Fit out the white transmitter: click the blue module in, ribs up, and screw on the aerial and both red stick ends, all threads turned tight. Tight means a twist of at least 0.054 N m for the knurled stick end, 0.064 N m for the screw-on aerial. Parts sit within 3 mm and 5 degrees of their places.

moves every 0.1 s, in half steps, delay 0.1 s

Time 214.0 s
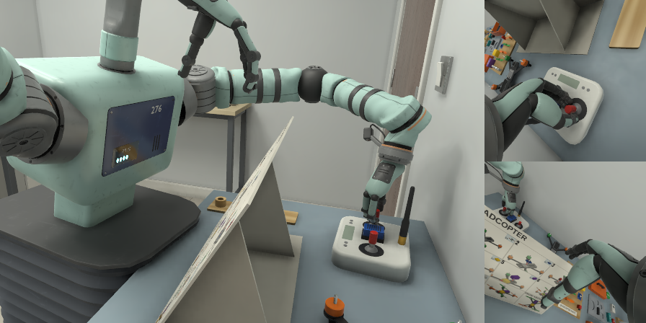C519 R495508367492600504590509457081t513490603i518589604m503590605e436472314 L577579418514594531539466585022t513478605i520444606m505444605e549520487

L502498498500392500500
L502496500500392500500
L504496502498390500500e493466510
L504496502498390500500
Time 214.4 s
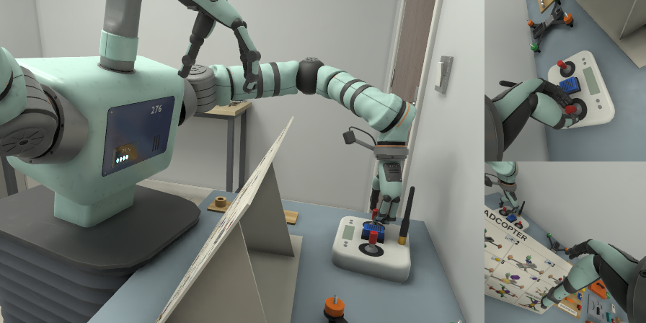C519 R495508367492600504590509457081t513490603i518589604m503590605e436472314 L577579418486594531463466586022t513478605i520444606m505444605e547514491

L502496502500390500500
L502498504500390500500
L502496504500390498500
L500496504500390500500
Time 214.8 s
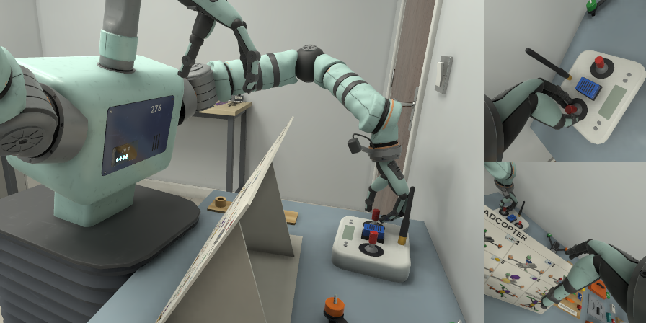C519 R495508367492600504590509457081t513490603i518589604m503590605e436472314 L577579419467594511411466531022t513478605i520444606m505444605e546507489

L498496506500390500500t500494500i500505500m500504500e498468466
L498496506500390498500t500493500i500506500m500505500
L498496506500396498500i500506500m500505500
L496496504500418500500t500498500i500507500m500505500
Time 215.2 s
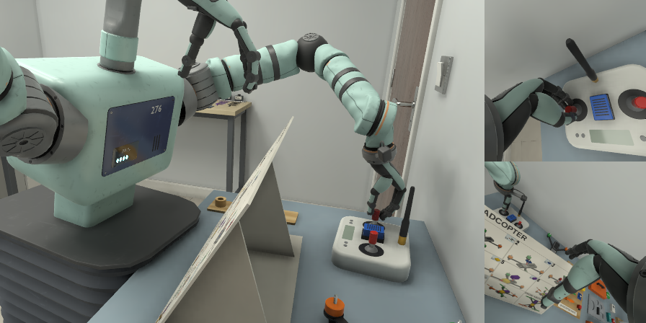C519 R495508367492600504590509457081t513490603i518589604m503590605e436472314 L577579419469594487413466465013t512474605i520449606m505448605e545500482

L498496502500444500500t500499499i500506499m500505500
L498498502500470500500i500504499m500505500
Lt501495499m500501499
Lt502488497i499503499m500502498
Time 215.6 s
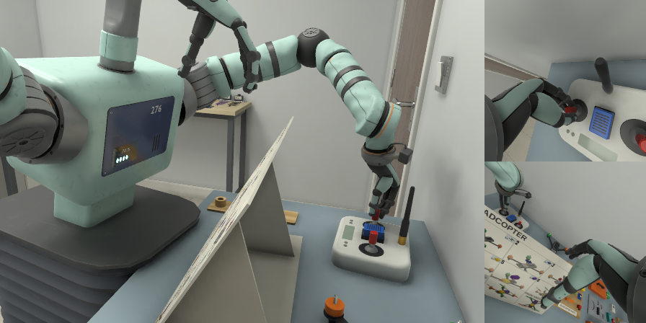C519 R495508367492600504590509457081t513490603i518589604m503590605e436472314 L577579419473594479425466443010t512475605i521453605m505452606e545498478

Lt502484495i498506498m500504497
L498496500t502483495i498507498m499506498
L500496500500502500500t502485495m499506497
L500496500500520500500
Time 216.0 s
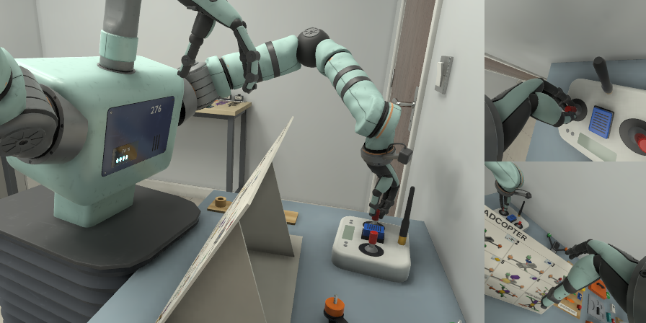C519 R495508367492600504590509457081t513490603i518589604m503590605e436472314 L577579419473594479425466443008t512472605i520453606m505451605e545498478

L498498498500548500500m500507497
L498498496500576500500
L496498496500596502500
L496498496500606502500e504530532
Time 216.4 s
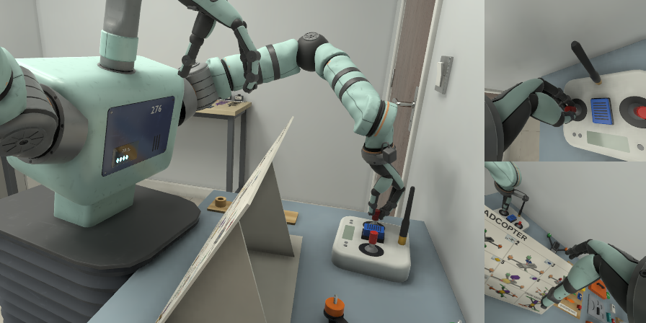C519 R495508368492600504590509457081t513490603i518589604m503590605e436472314 L577579419466594496406466489007t512472604i520453606m505451605e546503484

L494498494500608502500
L492498493498610500500
L494498496498610500500
L494498498500610502500t502488496m500506497
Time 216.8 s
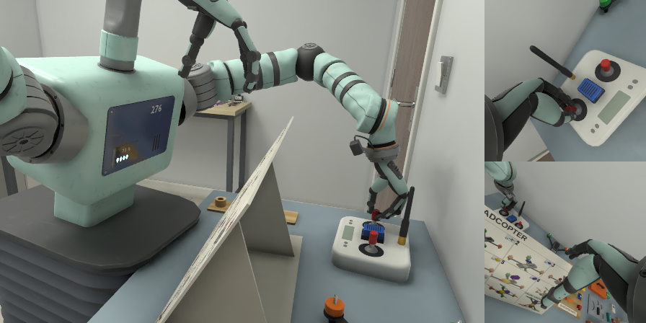C519 R495508367492600504590509457081t513490603i518589604m503590605e436472314 L577579418475594522429466562007t512472604i520453606m505451605e546509490

L492498497502610502500
L492498499500610500500t501487496i498508497
L490498499500610500500e507528484
L490498501502610500500t501486496
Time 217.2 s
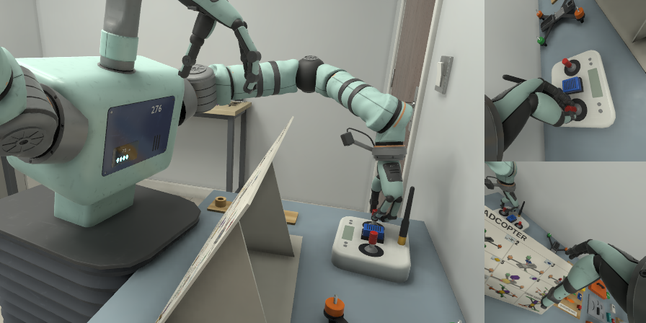C519 R495508367492600504590509457081t513490603i518589604m503590605e436472314 L576580418499594534498466594007t512472604i520453606m505451605e548516490

L492498503502610500500
L492498503500610500500
L494498506500610500500
L496498506502610500500
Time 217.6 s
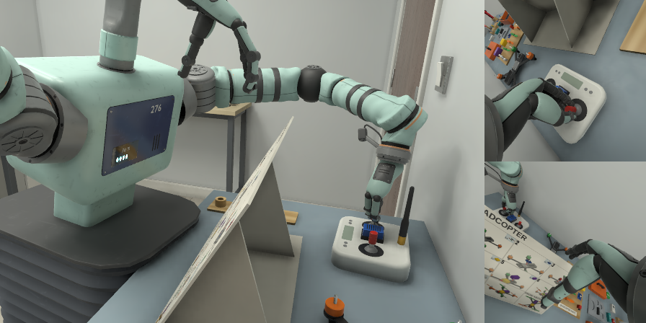C519 R495508367492600504590509457081t513490603i518589604m503590605e436472314 L576580418527594520575467557007t512472605i520453606m505451605e549522485

L496498506502610498500e504510466
L497498508500610498500
L497498508500610500500
L500498506502610500500
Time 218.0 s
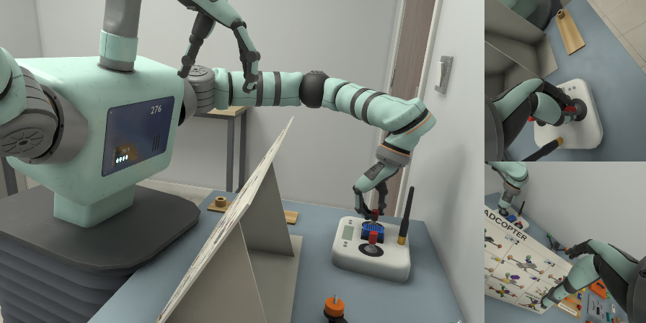C519 R495508367492600504590509457081t513490603i518589604m503590605e436472314 L576580419533594493592466481007t512472605i520453606m505451605e550524479

L502498506502608498500
L502498506500608498500
L504498506500610498500
L504498504500608500500
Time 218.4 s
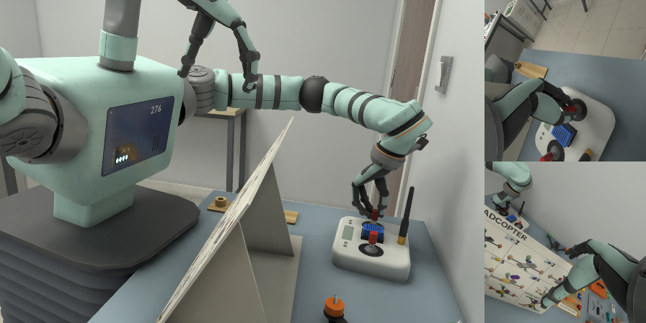C519 R494508367492600504590509457081t513490603i518589604m503590605e436472314 L576580419520594473556466424007t512472605i520453606m505451605e550527478

L504496502500608500500
L504498502500608500500
L504498500498608498500
L504496500498596498500
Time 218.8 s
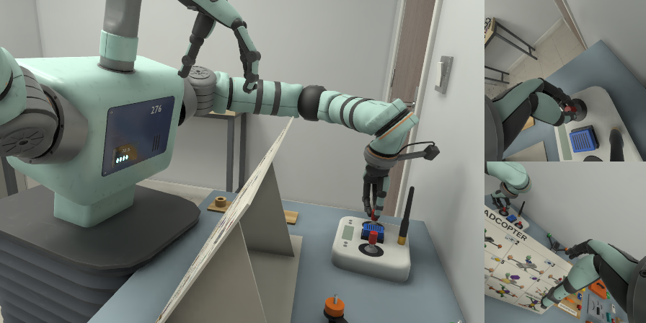C519 R495508367492600504590509457081t513490603i518589604m503590605e436472314 L576580419493594467482466408007t512472605i520453606m505451605e549535481

L502496500500578500500t502487495
L500498500500546500500t501494498i499503499m500503499
Lt500501500i500499500m500499500
L498496500498496500500
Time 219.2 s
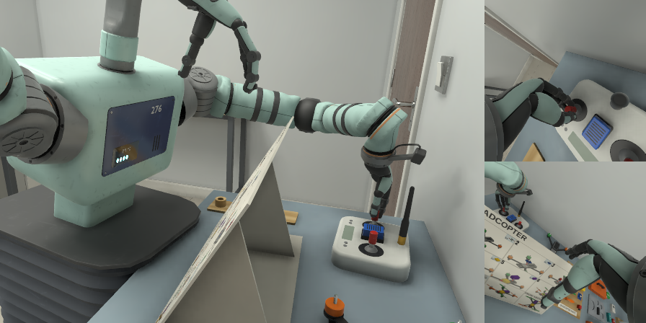C519 R495508367492600504590509457081t513490603i518589604m503590605e436472314 L577580419482594472449466421009t512473605i520452606m505451605e548541482

L498496500500488500500t500501500i500498500m500497500
L496498502500474500500t500502500i500498500m500497500
L496498502500456500500t500504500i500496500m500496500
L494496502500430500500t501505499i500491499m500495500
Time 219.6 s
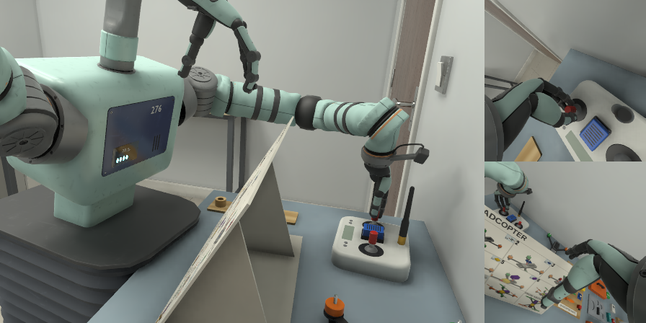C519 R495508367492600504590509457081t513490603i518589604m503590605e436472314 L577580419490594468472466410016t512476605i520448606m505447605e549537482

L492494501498406500500t501503499i500493499
L492496501500394500500t501501500i500496500
L492496499500390500500
L492496497500390500500t500499500i500501500
